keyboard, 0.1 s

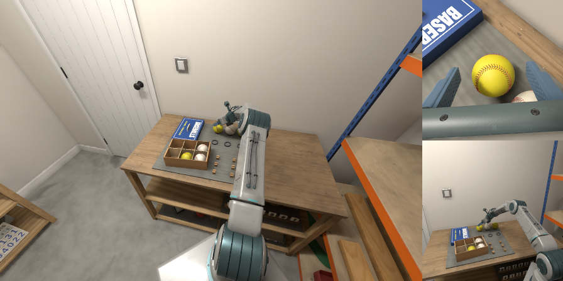R 63 647 901, -43 69 58, 80 -1 60, 84. Base. Head -28 42. Camera 758, 0 67 74, 100 0 0

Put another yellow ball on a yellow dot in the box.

> a1 f3 w1
